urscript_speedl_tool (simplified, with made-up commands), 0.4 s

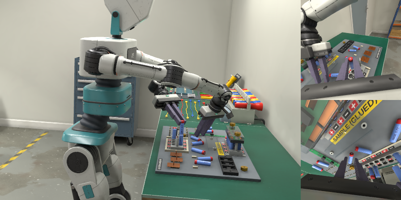R 269 498 1768, -29 87 41, -82 0 -57, 29. L 163 419 1670, 47 50 -73, -84 0 -54, 17. Base. Camera 554, 1 19 98, 100 -5 0

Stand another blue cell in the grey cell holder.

right: speedl(in_tool([0.016, 0.000, 0.027, 0.00, 0.00, 0.00]), a=5)
right: rq_move(198)
left: speedl(in_tool([-0.088, 0.002, 0.051, 0.00, 0.00, 0.00]), a=5)
left: rq_move(255)
set_base([0.000, 0.000, 0.000])
